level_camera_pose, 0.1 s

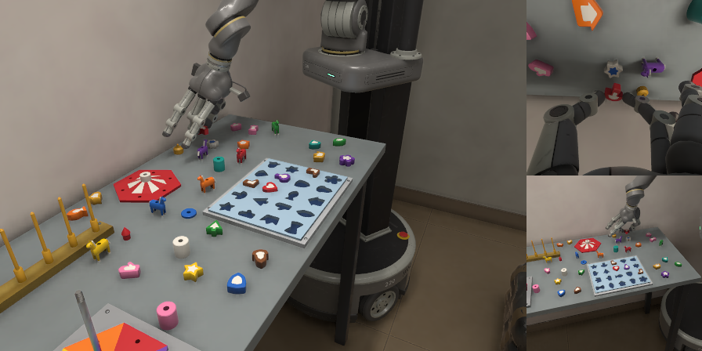R -174 415 1029, -32 93 15, -47 -2 -88, 29, tips 0 -28 176, 30 111 167, 0 24 178, -30 111 167. Base. Camera 1278, -1 49 87, 100 2 0
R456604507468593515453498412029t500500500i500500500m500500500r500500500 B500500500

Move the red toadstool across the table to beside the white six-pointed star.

R461609518471593521439499421014t500503499m500495499
